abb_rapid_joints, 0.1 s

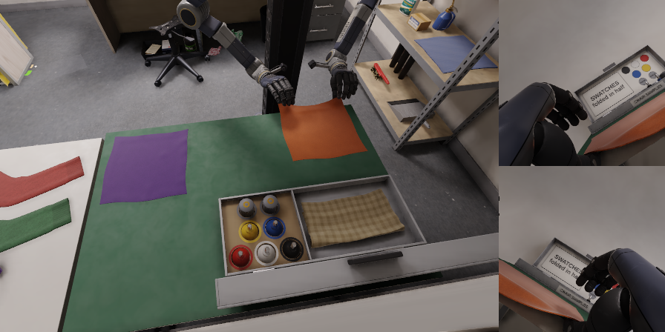R joints -54 -37 -9 83 -134 -70 144, 282 -81 30, 85 25 -47, 45 13 88, 44, tips 15 17 124, 21 76 125, 4 76 125, -12 77 121, -28 79 109. L joints -35 -41 -9 83 30 64 -25, 281 106 29, 86 -21 -47, -46 11 -88, 44, tips 15 -17 124, 21 -77 125, 4 -76 125, -12 -77 122, -28 -79 109. Torso joints 597. Base. Camera 904 -305 638, -53 7 -84, 14 99 -1
T_ROB_R: MoveAbsJ [-54.2,-37.2,-9.2,82.6,-133.7,-70.1,144.1], vmax, fine, tool0;
T_ROB_R: g_MoveTo 44.1;
T_ROB_R: Set_thumb [15.1,17.0,124.1];
T_ROB_R: Set_index [20.8,76.2,125.3];
T_ROB_R: Set_middle [4.1,76.0,125.2];
T_ROB_R: Set_ring [-12.3,76.9,121.4];
T_ROB_R: Set_little [-27.9,78.8,109.2];
T_ROB_L: MoveAbsJ [-34.8,-41.5,-8.8,83.4,29.8,63.9,-24.9], vmax, fine, tool0;
T_ROB_L: g_MoveTo 44.3;
T_ROB_L: Set_thumb [15.4,-17.2,124.3];
T_ROB_L: Set_index [20.6,-76.6,124.9];
T_ROB_L: Set_middle [4.2,-76.4,125.0];
T_ROB_L: Set_ring [-12.3,-76.8,121.7];
T_ROB_L: Set_little [-27.8,-78.6,109.3];
Set_torso [596.6];
Set_base [0.0,0.0,0.0];

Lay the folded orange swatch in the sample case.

T_ROB_R: MoveAbsJ [-54.1,-37.0,-9.5,81.7,-133.7,-70.7,144.4], vmax, fine, tool0;
T_ROB_R: g_MoveTo 34.6;
T_ROB_R: Set_thumb [15.1,21.3,124.1];
T_ROB_R: Set_index [20.8,72.1,125.3];
T_ROB_R: Set_middle [4.1,71.9,125.2];
T_ROB_R: Set_ring [-12.3,72.8,121.4];
T_ROB_R: Set_little [-27.9,73.8,109.1];
T_ROB_L: MoveAbsJ [-34.7,-41.2,-9.1,82.5,29.7,64.6,-24.6], vmax, fine, tool0;
T_ROB_L: g_MoveTo 35.5;
T_ROB_L: Set_thumb [15.3,-21.4,124.2];
T_ROB_L: Set_index [20.6,-73.2,124.9];
T_ROB_L: Set_middle [4.2,-71.4,125.0];
T_ROB_L: Set_ring [-12.3,-71.8,121.7];
T_ROB_L: Set_little [-27.8,-73.6,109.3];
